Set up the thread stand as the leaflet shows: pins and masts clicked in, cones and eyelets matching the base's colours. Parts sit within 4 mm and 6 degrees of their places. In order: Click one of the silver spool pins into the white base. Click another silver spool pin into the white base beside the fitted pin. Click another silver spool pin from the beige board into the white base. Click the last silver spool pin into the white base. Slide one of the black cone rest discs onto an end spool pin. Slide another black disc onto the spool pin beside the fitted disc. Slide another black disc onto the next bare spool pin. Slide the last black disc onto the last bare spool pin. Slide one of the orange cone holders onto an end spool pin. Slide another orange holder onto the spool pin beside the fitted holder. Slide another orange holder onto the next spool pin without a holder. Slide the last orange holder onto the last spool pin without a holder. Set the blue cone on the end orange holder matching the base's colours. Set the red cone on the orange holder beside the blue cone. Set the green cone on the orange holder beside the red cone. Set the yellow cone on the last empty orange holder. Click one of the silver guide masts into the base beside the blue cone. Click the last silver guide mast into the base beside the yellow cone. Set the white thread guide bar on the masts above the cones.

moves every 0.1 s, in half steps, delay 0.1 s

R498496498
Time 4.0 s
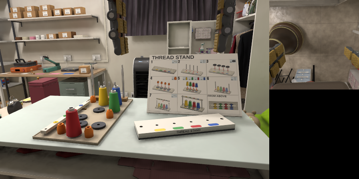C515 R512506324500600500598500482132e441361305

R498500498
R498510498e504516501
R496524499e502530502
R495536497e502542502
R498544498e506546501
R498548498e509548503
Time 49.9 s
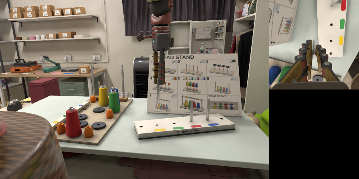C515 R527540435499600501512501401009e470411370

R547532438
R530542459498498498500
R513538480
R503522493
hold
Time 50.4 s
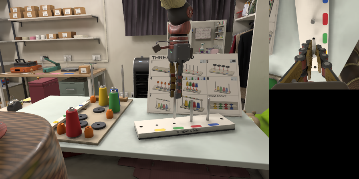C515 R538550421499600500514500401009e478414367

R496498499
hold
hold
hold
hold
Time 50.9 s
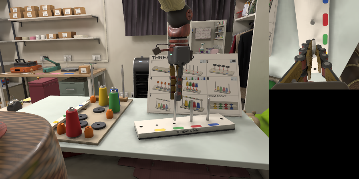C515 R538551421500600500514500401009e478415367

R496496499
R494496499
R494496499
hold
hold
hold
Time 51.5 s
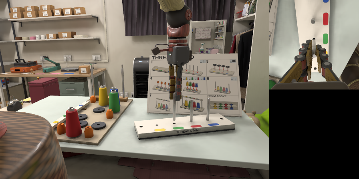C515 R538551421500600500514500401009e478415367

R498500498
R500504498
R500508498
R500508500
R498508500
R498506498
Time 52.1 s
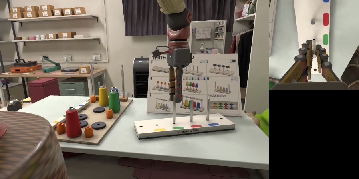C515 R538554421500600500514500401009e479416368

R497506496
R498508498
R498508498
R498508498
R496510499
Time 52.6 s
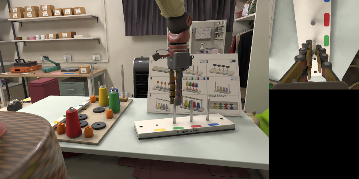C515 R538556421500600500514500401009e479418369

R495512497
R495512497
R495514497
R495516497
R495518497
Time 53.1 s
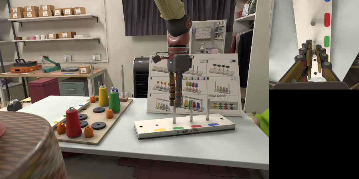C515 R538558421500600500514500401008e480419369

hold
R495512495
hold
hold
R498496498
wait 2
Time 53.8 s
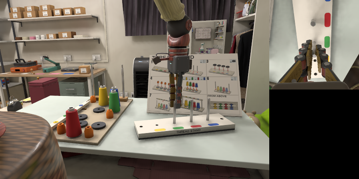C515 R538559421500600500514500401008e480420369

hold
hold
hold
R495496497
R495494495
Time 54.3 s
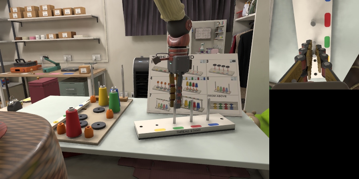C515 R538559421500600500514500401009e480419369

hold
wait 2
R498496498
R498498498500500500515
hold
hold
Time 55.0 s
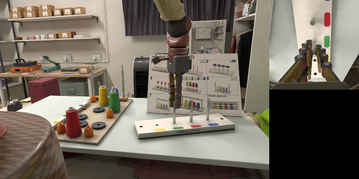C515 R538559421500600500514500401009e480419369

hold
hold
hold
hold
hold
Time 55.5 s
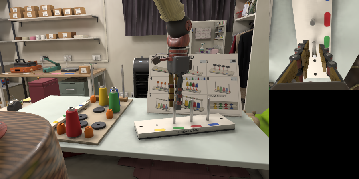C515 R538559421500600500514500401024e480419369

R498492498
R498476498
R498454498
R491426506
R480408515
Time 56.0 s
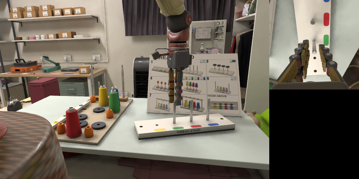C515 R538553421500600500514500401024e479416368

R462410530
R447424547498502500500
R433448561
R424470571500504502500
R419486574
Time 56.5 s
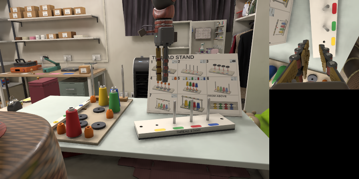C515 R525534433501600500512499401024e468407367

R419494574500504500500
R418496572
R418496572502502502500
R418496572502504502500
R418498572
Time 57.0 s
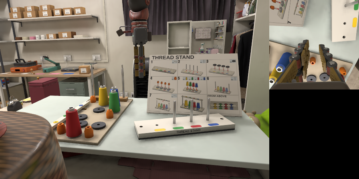C515 R504534454500600500509500400024e458408376

R419496574500504500500
R419498574
R419496574502504502500
R418498572502504502500
R420496572
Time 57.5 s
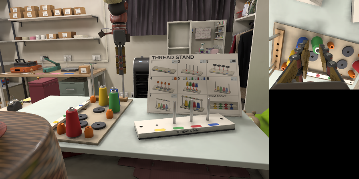C515 R482534474500600499505499400024e450413387

R420496572502502500500
R420496572502504500500
R420496572
R424498571502502502500
R430504566500502502500
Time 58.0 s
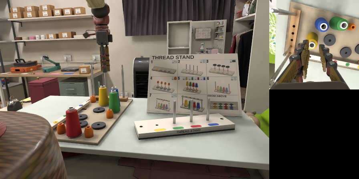C515 R460533495501600499503499400024e440421399

R447518549500502502500
R466534530502502502500
R485532510
R498518500
R501506496
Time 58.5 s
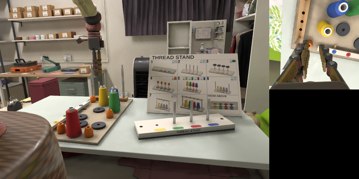C515 R450540505500600499501499400024e435431408

hold
hold
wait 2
R504496497
R507496495
hold
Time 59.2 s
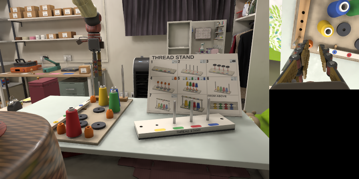C515 R450541505500600500502500400024e435431408

hold
hold
R500502514
R499508535
R501516555
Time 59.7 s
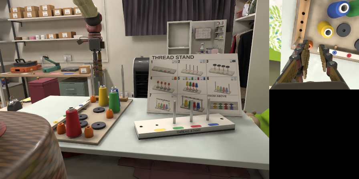C515 R450541506500600500501500400024e435432409

R500522563
R500530551
R501536528
R502538510
R502540500
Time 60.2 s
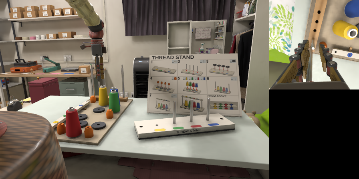C515 R450549520500600499501499400024e436450419

R501538496
R501532496
R501516496
hold
hold
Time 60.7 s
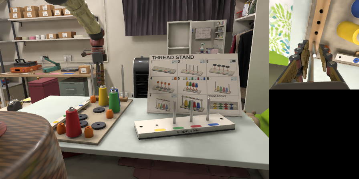C515 R450559520500600500501500400024e436455420

R501496496500500500476
hold
hold
hold
hold
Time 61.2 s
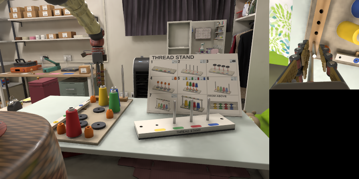C515 R450559520500600500501500400024e436455420

hold
hold
hold
hold
hold
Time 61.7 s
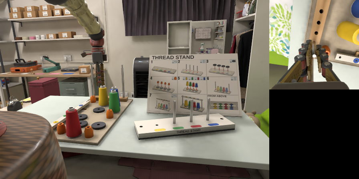C515 R450559520500600500501500400009e436455420

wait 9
R499496496
hold
hold
hold
R501476496
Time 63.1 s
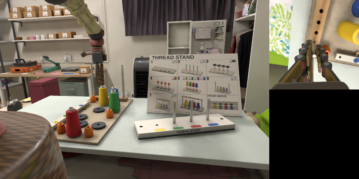C515 R450559520500600500501500400009e436455420

R501452496
R505420495
R510404488
R525398478
R543408463
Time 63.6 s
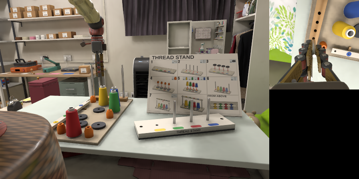C515 R451542519500600500502500400009e436447418

R562432447500498500500
R577458437
R584486430498496500500
R586498429
R586506427
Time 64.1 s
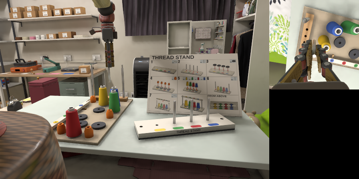C515 R470530504500600500504500400009e443430407

R583506424500496500500
R578506420
R576506417500496498500
R571504416
R565506411498496500500
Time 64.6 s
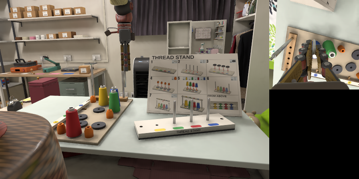C515 R491533483500600501507501400009e453421395

R560506407498496500500
R556508406
R551506403500496498500
R545504400
R540504396498496498500
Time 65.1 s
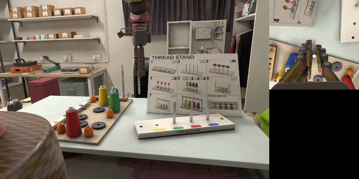C515 R507535458500600501510501401009e460413381

R536504395
R534506395498498500500
R534508397500498500500
R531520402498498500500
R528532412498498498500
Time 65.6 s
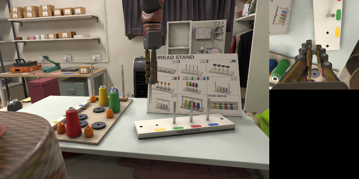C515 R517538430500600501512501401009e463406367

R518548438498498498500
R509554466
R502544486
R499524496
R497506496
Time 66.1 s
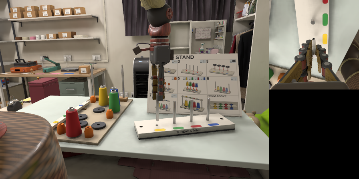C515 R521551419500600500514500401009e468408364

hold
hold
hold
hold
hold
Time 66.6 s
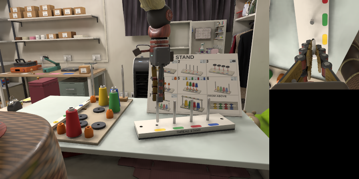C515 R521551418500600500514500401009e468409365

R496496501
R494496503
hold
hold
hold
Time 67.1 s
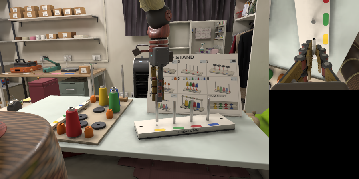C515 R521551419500600500514500401009e468409365

R497498496
R497504496
R498508498
R496508499
R496506499
R498508498
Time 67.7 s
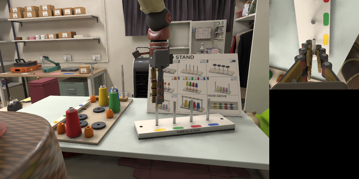C515 R521554419500600500514500401009e469410366

R498508498
R498508498
R498506498
R498506498
R498508498
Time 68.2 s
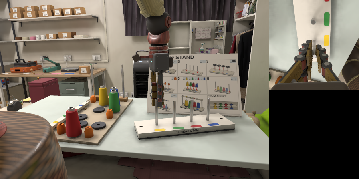C515 R521556419500600500514500401009e470411367

R498510498
R498512498
R498512498
R497514496
R495516497
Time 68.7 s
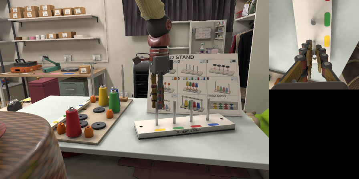C515 R521559419500600500514500401008e471413368

R495514497
hold
R498496498
hold
hold
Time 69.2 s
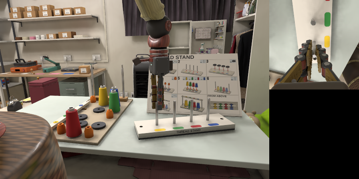C515 R521559419500600500514500401009e471413368

hold
hold
hold
R497496496
R497494496
hold
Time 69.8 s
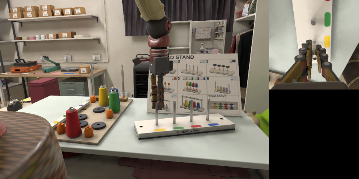C515 R521559419500600500514500401009e471413368

hold
R497496496
R497498496500500500515
hold
hold
hold
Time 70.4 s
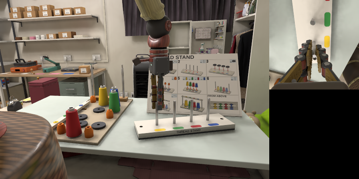C515 R521559419500600501514501401009e471413367

hold
hold
hold
hold
R498492500
R496476499
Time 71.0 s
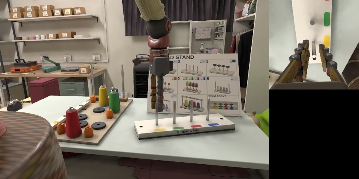C515 R521559419500600500514500401024e471413367

R494456499500500500540
R478436502500500500540
R460428504500500500540
R433446509500500500540
R411476512500500500540
